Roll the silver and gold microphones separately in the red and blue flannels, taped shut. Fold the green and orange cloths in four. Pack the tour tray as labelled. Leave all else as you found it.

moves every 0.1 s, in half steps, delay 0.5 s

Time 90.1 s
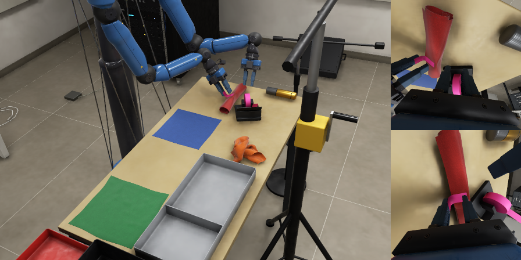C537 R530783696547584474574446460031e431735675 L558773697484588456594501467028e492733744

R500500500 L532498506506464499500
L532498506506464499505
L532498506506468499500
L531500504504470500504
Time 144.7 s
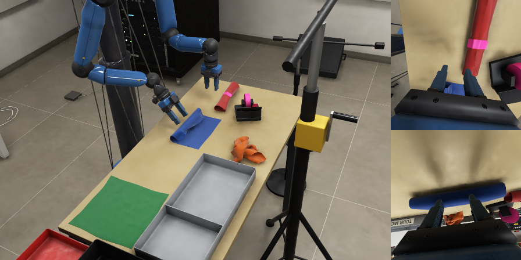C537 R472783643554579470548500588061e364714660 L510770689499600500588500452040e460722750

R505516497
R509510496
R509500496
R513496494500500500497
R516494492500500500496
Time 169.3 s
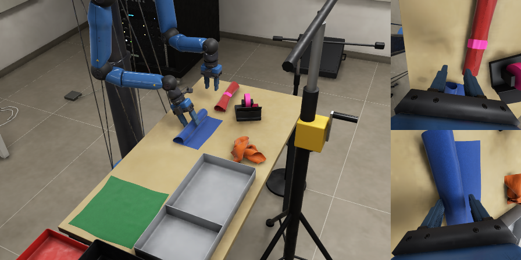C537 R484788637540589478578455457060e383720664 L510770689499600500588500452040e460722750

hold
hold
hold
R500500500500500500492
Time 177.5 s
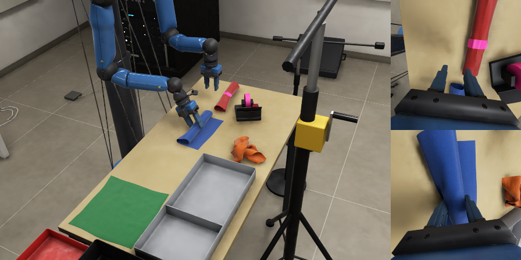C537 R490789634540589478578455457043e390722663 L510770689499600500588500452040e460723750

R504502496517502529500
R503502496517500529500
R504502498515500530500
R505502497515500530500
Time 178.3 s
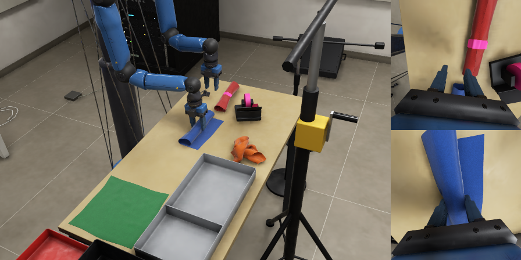C537 R491789633507600497587493452042e413722657 L510770689499600500588500452040e460722750

R505502497514500529500
R504502498514500529500
R504504498513500521500
R502502499509500513510
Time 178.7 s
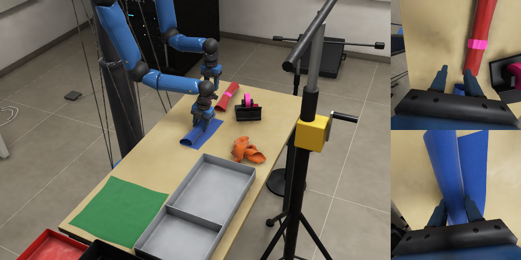C537 R492789633480597511586523453042e429719652 L510770689500600500588500452040e460722750

R500502500503500505506
R498502501500500500514
R496500502498500496500
R496500502494500492513
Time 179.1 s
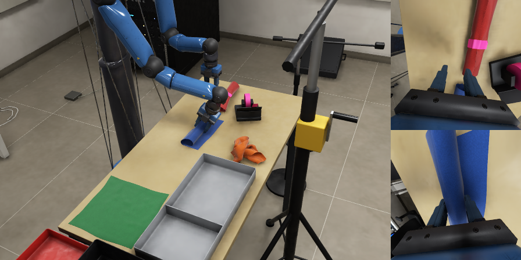C537 R493789632461590521579544457042e447710645 L510770689500600500588500452040e460722750

R498504501492500488500
R497504499492500484500
R497504499490500480500
R498502501489500479500
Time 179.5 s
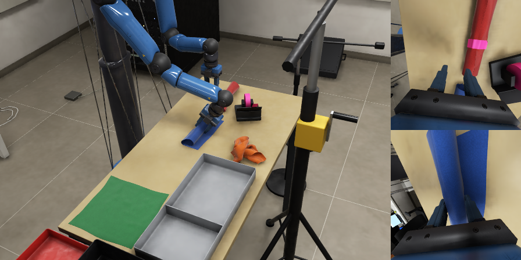C537 R494789632453585526574553460042e453706642 L510770689499600500588500452040e460723750

R499498503493500486500
hold
hold
hold
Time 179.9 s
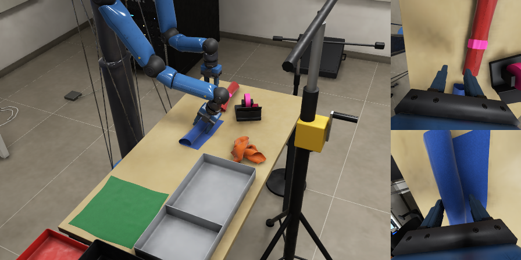C537 R493789632461589522579545457060e445712645 L510770689499600500588500452040e460723750

hold
hold
hold
hold
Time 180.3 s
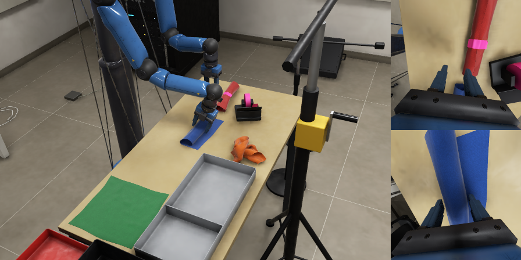C537 R493789632470594517583534455060e437716648 L510770689499600500588500452040e460722750

R500500500
R500500500496500493503
R498500501488500481500
R496502502484500472500
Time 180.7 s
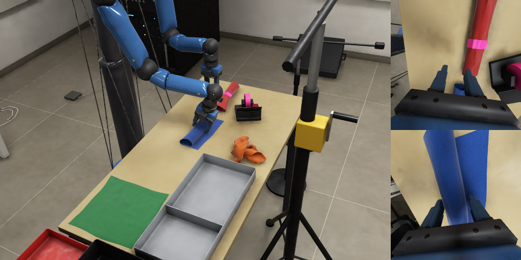C537 R493789632470594517582534455060e437716648 L511770689499600500588501452040e460723750

R496502502482500469500
R498500501484500468500
R500500500484500468500
R502502499482500469500
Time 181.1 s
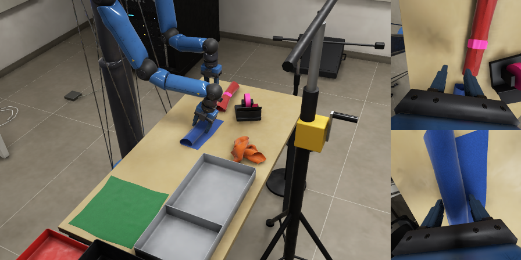C537 R493789632472595516583532455060e436716649 L510770689499600500588500452040e460722750

R502504499482500469500
R502502499482500469500
R502500499484500468500
R502500499486500471489
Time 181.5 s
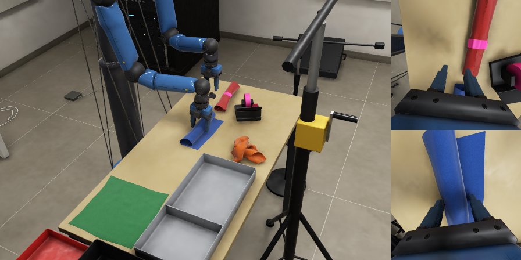C537 R493789632491600505587510452063e420721655 L510770689499600500588501452040e460722750

R502500499490500480500
R502500499493500486480
R504500498494500487500
R505498497495500489480
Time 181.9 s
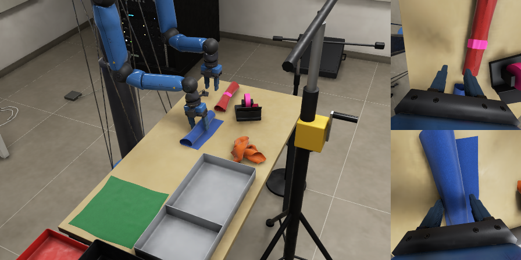C537 R493790632519598490586479453063e406723660 L510770689499600500588501452040e460722750

R504498498495500494500
R504498498
R502498499499500498492
R501498497501500502500
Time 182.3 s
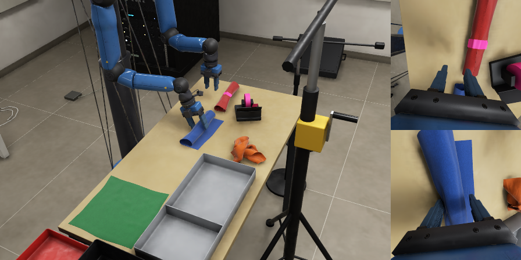C537 R493790632535592482581461456055e397722662 L510770689499600500588500452040e460722750

R501500497504500509500
R504500498510500515500
R504500498513500522500
R504500498513500527500
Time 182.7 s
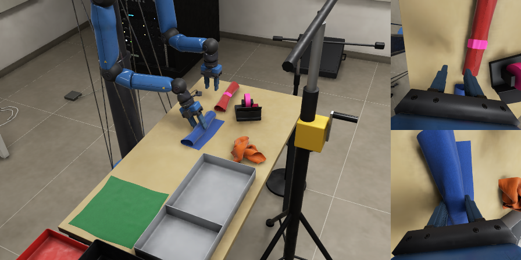C537 R494789632539589479579455457042e395722663 L510770689499600500588500452040e460723750

R504500498514500529500
R504500498517500529500
R504502498517500529500
R504502498514500529500
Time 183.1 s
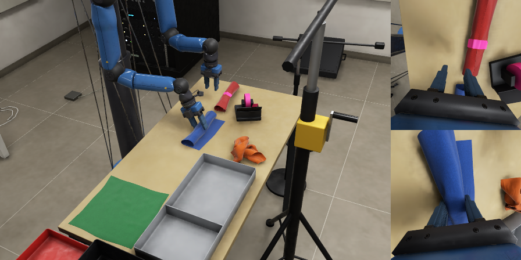C537 R495789631534592482581462456042e398723662 L510770689499600500588500452040e460722750

R504502498514500529500
R504502498516500528500
R504502498516500528500
R504502498514500529500
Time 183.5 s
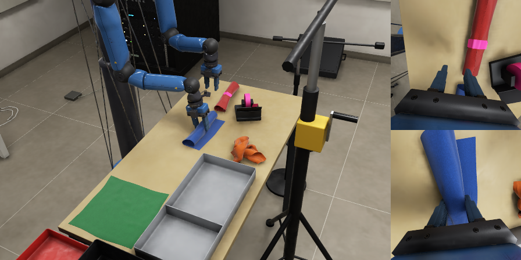C537 R495789631516598491586482453042e412722658 L510770689499600500588500452040e460722750

R504500498514500529500
R504500498516500528500
R505500497516500528500
R505500497513500525500
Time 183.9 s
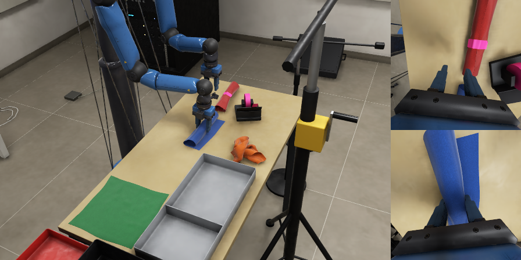C537 R496789630491599505587510452042e427719653 L510770689499600500588500452040e460722750

R504500498510500520500
R500498500507500514510
R498498501503500505506
R498498501499500498515
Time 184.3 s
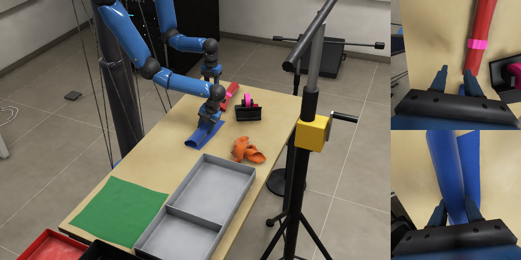C537 R497790630470594517582535455042e443713646 L510770689499600500588500452040e460723750

R496496502497500495500
R495500503496500491510
R496500502494500487500
R496502502492500484500
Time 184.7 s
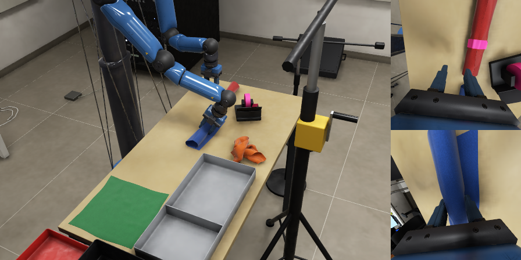C537 R498789629455586524575551459042e458701640 L510770689499600500588500452040e460723750

R498500501489500479500
R498500501489500483500
R498500501494500492500
hold
